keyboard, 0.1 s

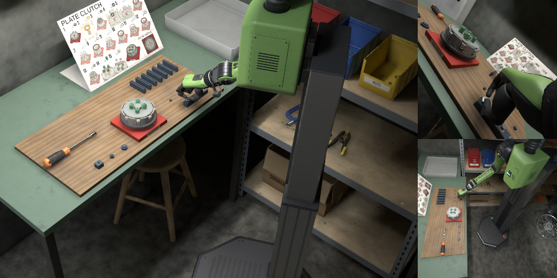R -31 1420 1722, -20 96 18, -93 -24 26, 0, tips 18 35 107, 19 55 108, 7 44 67, -10 41 59. Base. Camera 2317, 3 69 73, 100 -4 0

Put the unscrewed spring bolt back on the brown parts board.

> d1 f1 s1
